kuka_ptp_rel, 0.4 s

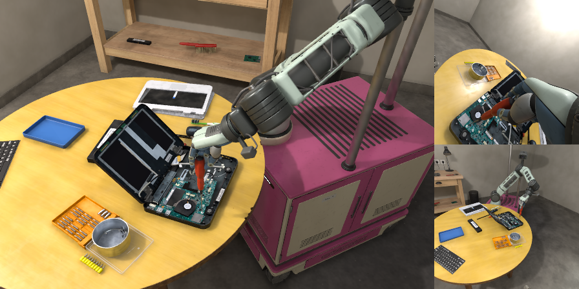R joints 71 -39 97 100 -2 58 68, 694 312 946, 7 -11 -99, 82 -56 11, 3, tips 14 33 104, 16 62 108, 6 35 55, -8 32 49, -18 32 45. Camera 917 862 1523, -32 -68 -66, -91 42 0

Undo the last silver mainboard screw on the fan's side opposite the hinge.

PTP_REL {A1 -0.03, A2 -0.09, A3 0.04, A4 0.16, A5 0.06, A6 -0.15, A7 0.07}
GRIP(0.0)
SET_middle({middle_x -1.2, middle_y -0.9, middle_z -1.9})
